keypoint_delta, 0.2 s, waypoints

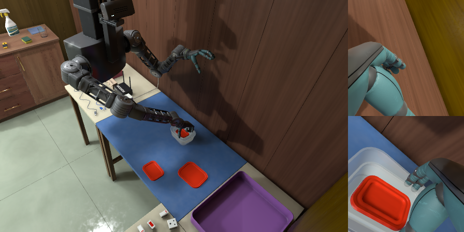R 149 1250 1089, 9 99 -12, 80 0 61, 88, tips 15 -4 124, 24 100 125, 6 99 125, -10 43 56. L 224 755 1188, 59 38 -71, -41 90 14, 96, tips 15 12 123, 21 -106 124, 4 -106 125, -13 -107 122. Base. Camera 1312, 4 70 71, 100 -6 0

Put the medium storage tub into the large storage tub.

R500486499494500496506501506t500493500i500506500m500506500r500499500 L500500500 B500500500
